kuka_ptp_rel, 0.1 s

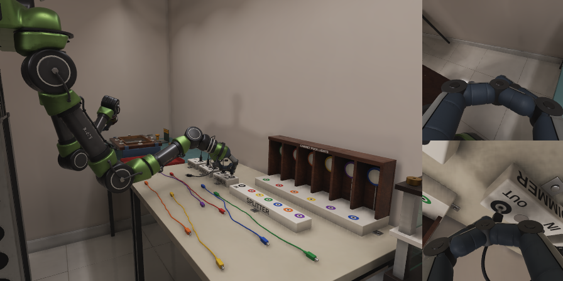R joints -12 20 91 138 59 74, 741 -150 54, 58 9 -81, -58 74 -34, 0, tips 0 -8 144, 12 -22 97, -12 12 144. L joints 34 6 135 148 102 -57, 287 566 176, -54 62 -57, 84 37 -39, 0, tips 0 11 145, 12 21 98, -12 -25 146. Torso joints 552. Base. Camera 82 -1140 419, 48 86 -19, 87 -49 0

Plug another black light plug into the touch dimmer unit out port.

R: PTP_REL {A1 -0.42, A2 0.12, A3 -0.78, A4 -1.31, A5 0.60, A6 1.48}
